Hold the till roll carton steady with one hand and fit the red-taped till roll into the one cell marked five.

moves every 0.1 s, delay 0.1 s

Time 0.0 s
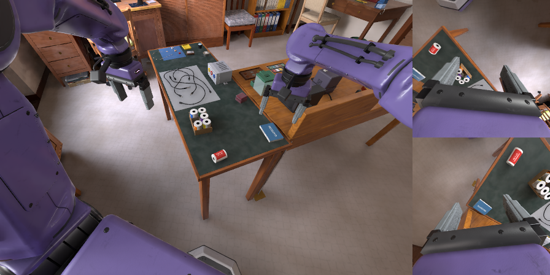C551 R557597352500600500408500540094e565529269 L444588358500600500408500540094e455503280

hold
R500503500 L500503500
R500510500e500509500 L500510500e500509500
R500519500e500518500 L500519500e500518500
R500527500e500526500 L500527500e500526500
R500530500e500529500 L500530500e500529500
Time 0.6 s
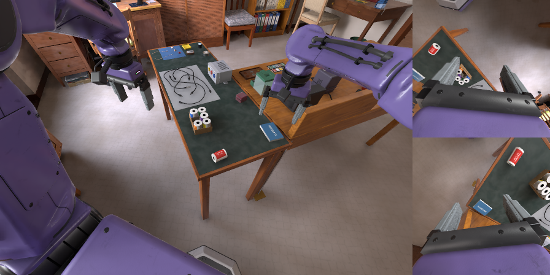C551 R557598352500600500408500540094e565529270 L444588358500600500408500540094e455503280

R500528500e500529500 L500528500e500529499
R500521500e500524499 L500521500e500524499
hold
hold
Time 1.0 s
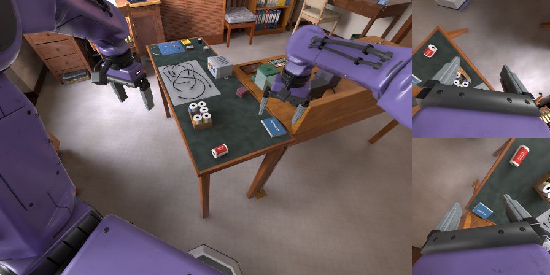C551 R557598352500600500408500540094e565529270 L444588358500600500408500540094e455503280

L500501499
hold
hold
hold
R499502500502504501500 L504503499501501499500
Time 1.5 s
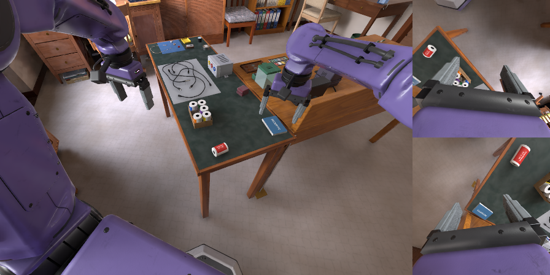C551 R557597352500600500408500540094e565529270 L444588358500600500408500540094e455503280

R497504502505510502500 L509506498502503497496e504500497
R495507504510519505500 L518512495503506495500
R493511506515527507500 L526517493504509493497
R492513507518534510500 L532521491506510491500e501498492
